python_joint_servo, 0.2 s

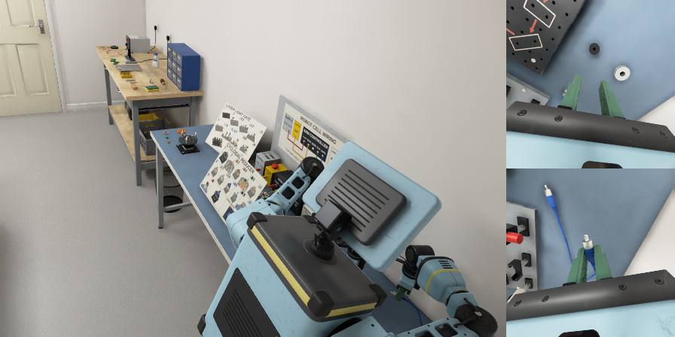R joints 112 14 -99 83 94 -82 -49, 512 -32 126, 0 0 -100, 89 46 0, 13. L joints 127 31 -120 117 -85 66 17, 406 133 104, 1 2 -100, 90 44 1, 30. Torso joints 469. Base. Camera -502 -509 1156, 46 72 -52, 87 -47 12
right.servo_j([1.949, 0.247, -1.724, 1.446, 1.645, -1.436, -0.864])
right.gripper.move(0.013)
left.servo_j([2.218, 0.535, -2.100, 2.038, -1.475, 1.151, 0.291])
left.gripper.move(0.030)
torso.move(0.469)
base.move(0.000, 0.000, 0.000)

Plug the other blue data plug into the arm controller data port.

right.servo_j([1.988, 0.281, -1.703, 1.350, 1.682, -1.490, -0.994])
right.gripper.move(0.000)
left.servo_j([2.162, 0.380, -2.062, 1.952, -1.477, 1.137, 0.329])
torso.move(0.470)
